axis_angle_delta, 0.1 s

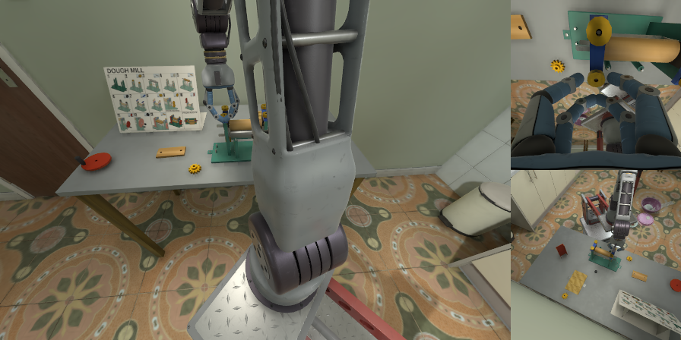R 693 -209 191, -13 12 -99, -68 -73 0, 33, tips 19 -24 147, 18 24 147, -18 5 145, -18 -4 145. Base. Head -51 47. Camera 291 128 480, 43 -53 -73, -78 -62 0

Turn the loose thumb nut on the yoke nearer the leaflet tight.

position: -0.4 -0.8 0.0; rotation: 0.00 0.00 1.00 29.5; gripper: 3.3; thumb: 0.0 0.0 0.0; index: 0.0 0.0 0.0; middle: 0.0 -4.1 -3.4; ring: 0.0 4.1 -3.3
base: 0.0 0.0 0.0
head: 0.2 0.0
